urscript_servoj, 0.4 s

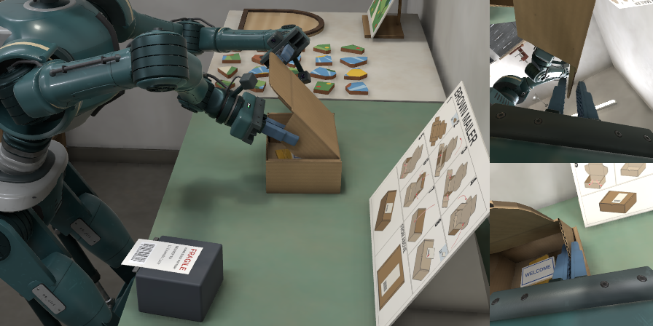R joints 115 24 -126 125 29 -76 124, 517 -82 120, 90 3 -44, 0 -100 -6, 2. L joints 51 48 -46 89 157 -64 54, 484 116 206, -6 -99 12, 72 5 70, 18. Torso joints 337. Base. Camera 564 -1488 814, -9 88 -47, 100 9 -1
servoj([2.0059, 0.4205, -2.2012, 2.1784, 0.4977, -1.3275, 2.1697]) # right
rq_move(250) # right
servoj([0.8818, 0.8386, -0.8109, 1.5595, 2.7381, -1.1087, 0.9376]) # left
rq_move(214) # left
set_torso([0.337])
set_base([0.000, 0.000, 0.0000])

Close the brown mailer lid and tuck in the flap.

servoj([2.0045, 0.4229, -2.2028, 2.1821, 0.4859, -1.3286, 2.1753]) # right
rq_move(254) # right
servoj([0.8826, 0.8409, -0.8121, 1.5620, 2.7385, -1.1068, 0.9376]) # left
rq_move(254) # left
set_base([0.000, 0.000, -0.0003])
